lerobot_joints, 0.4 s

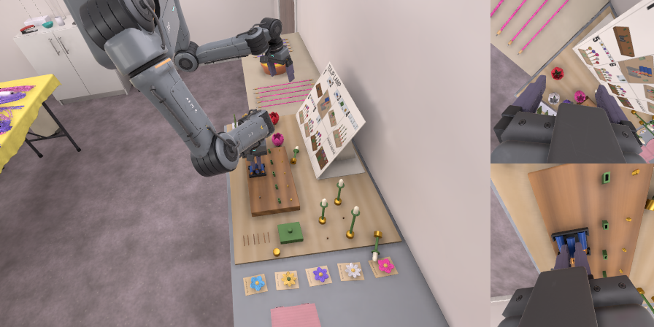R joints 20 19 -72 83 -54 -59 31, 254 -48 77, 0 0 -100, 100 0 0, 13. L joints -3 8 -10 109 47 -97 3, 423 280 262, 17 1 -99, 61 -78 10, 94. Torso joints 684. Base. Camera 257 -845 928, -4 69 -72, 99 -8 -13
{"right_j1.pos": 19.7, "right_j2.pos": 19.4, "right_j3.pos": -72.4, "right_j4.pos": 82.8, "right_j5.pos": -54.0, "right_j6.pos": -59.0, "right_j7.pos": 31.5, "right_grip.pos": 14, "left_j1.pos": -3.5, "left_j2.pos": 8.3, "left_j3.pos": -9.9, "left_j4.pos": 109.1, "left_j5.pos": 47.0, "left_j6.pos": -96.8, "left_j7.pos": 3.2, "left_grip.pos": 100, "t1.pos": 683.5, "forward.pos": 0.0, "left.pos": 0.0, "turn_left.pos": 0.0}

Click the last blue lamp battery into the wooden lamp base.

{"right_j1.pos": 19.9, "right_j2.pos": 23.2, "right_j3.pos": -74.3, "right_j4.pos": 85.4, "right_j5.pos": -47.8, "right_j6.pos": -52.7, "right_j7.pos": 27.2, "right_grip.pos": 0, "left_j1.pos": -3.5, "left_j2.pos": 8.2, "left_j3.pos": -10.0, "left_j4.pos": 109.0, "left_j5.pos": 47.1, "left_j6.pos": -96.8, "left_j7.pos": 3.2, "left_grip.pos": 100, "t1.pos": 683.6, "forward.pos": 0.0, "left.pos": 0.0, "turn_left.pos": 0.0}
